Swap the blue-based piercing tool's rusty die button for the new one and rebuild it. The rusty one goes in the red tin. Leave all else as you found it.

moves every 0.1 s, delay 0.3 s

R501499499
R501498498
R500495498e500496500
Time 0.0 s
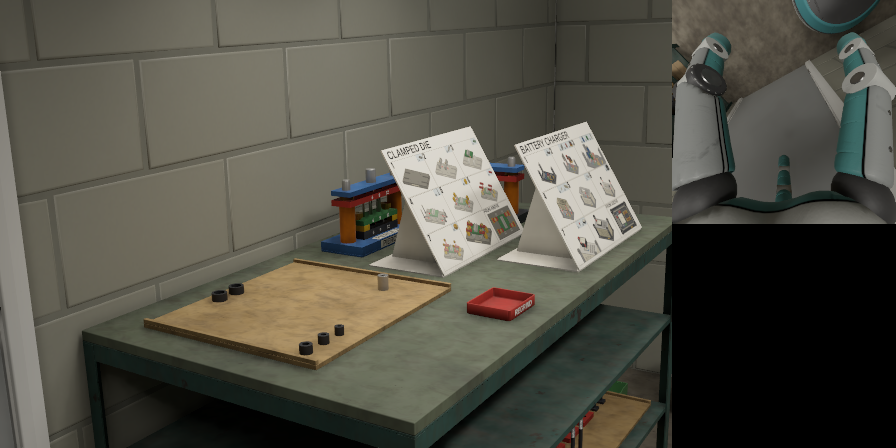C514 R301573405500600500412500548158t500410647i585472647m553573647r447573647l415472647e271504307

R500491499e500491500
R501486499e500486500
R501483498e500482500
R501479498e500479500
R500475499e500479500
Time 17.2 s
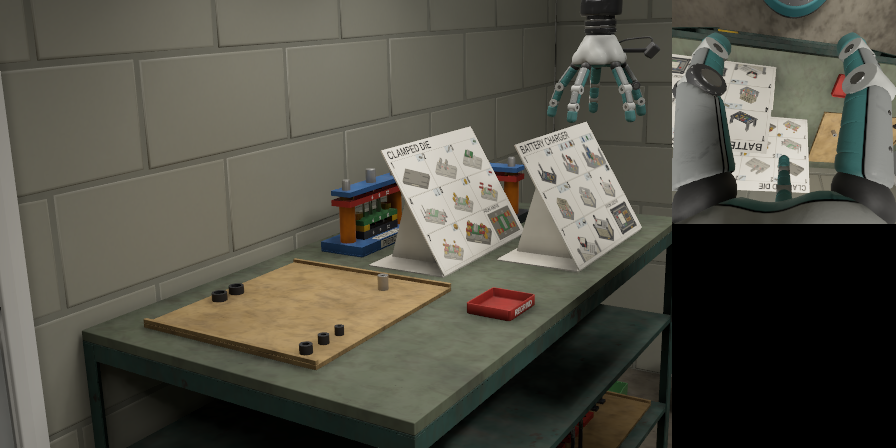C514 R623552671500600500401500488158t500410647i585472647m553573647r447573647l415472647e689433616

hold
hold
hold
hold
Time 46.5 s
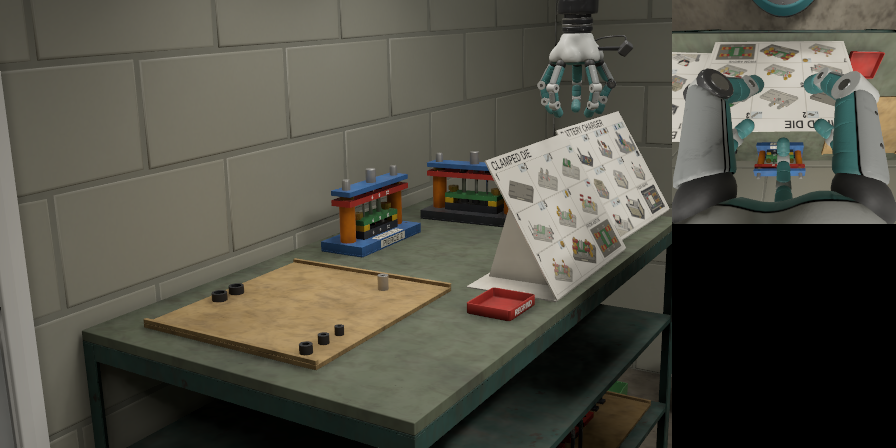C514 R615551682499600500400499499080t500452647i545485647m529539647r471538646l455485647e684433632

B531541500
B526534500
B518523500
B508510500
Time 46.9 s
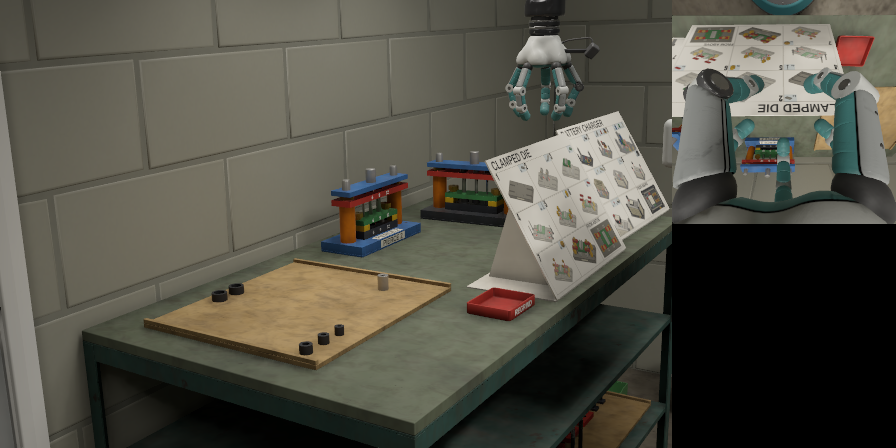C514 R595552676500600500400500499080t500452647i545485647m529539647r471538646l455485647e667433627

hold
R504498501500500500500
hold
hold
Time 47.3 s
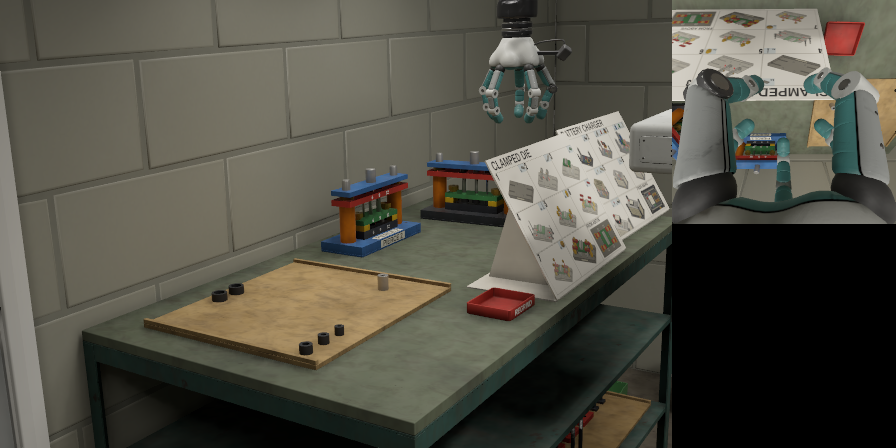C514 R584552673500600500400500499080t500452647i545485647m529539647r471538646l455485647e654433623

hold
hold
hold
hold
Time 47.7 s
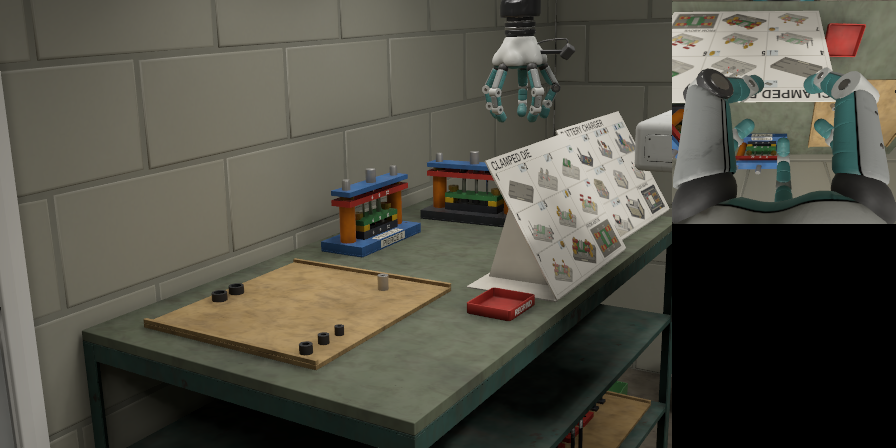C514 R585551673500600500400500499080t500452647i545485647m529539647r471538646l455485647e655433624

R497501506500501500500t500503500i496501500m498497500r502498501l503501500
R491502513501502501500t500507500i493502500m496494500r504496501l506502500
R485504520501503501500t500510500i490503500m494492500r506493500l509503500
R481505526501504502500t500511500i489504500m493491500r507491500l511503500
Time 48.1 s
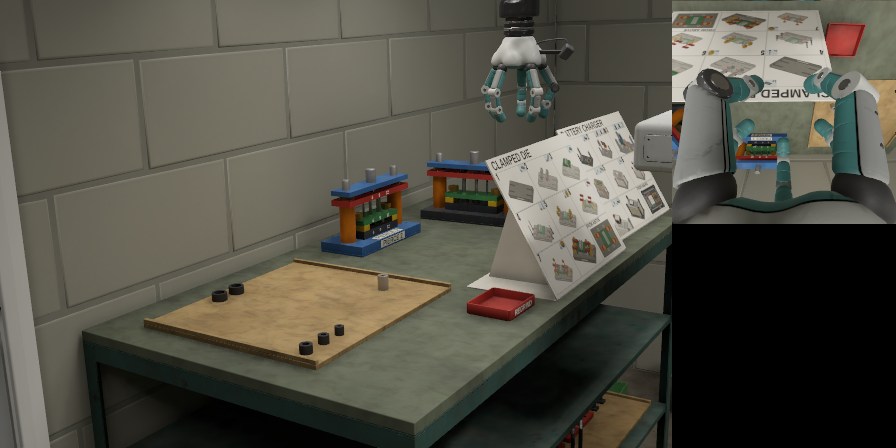C514 R585551673500600500400500500080t500452647i545485647m529539647r471538646l455485647e654433624

R476506532502506503500t500511500i489504500m493490500r507491500l511504500
R473507536503507503500t500511500m493490500r507490500l511504500
R471508538503508504500t500505500i494502500m496495500r504495500l505502500
R470508539503510505500i498501499m498498499r502498499
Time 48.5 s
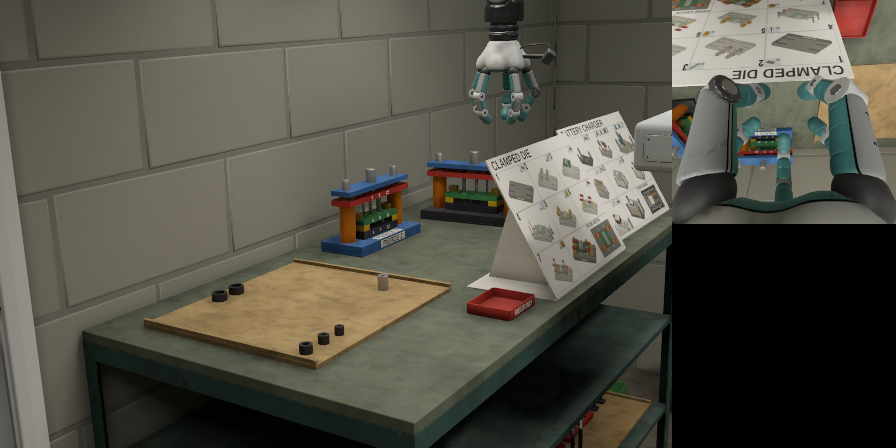C514 R577554683498600501400498505058t500464647i534489647m522530647r478530647l465488647e647435629

R470507540504510505500t500510496i485505494m491488494r509488494l514504494
R470507539504510505500t500502500i498501500m499498500r501498500l502500500
R470507539503511506500t500506498i492502497m495493497r505493497l508502497
R470507539503512506500t500497501i505498502m503504502r497504502l496499502
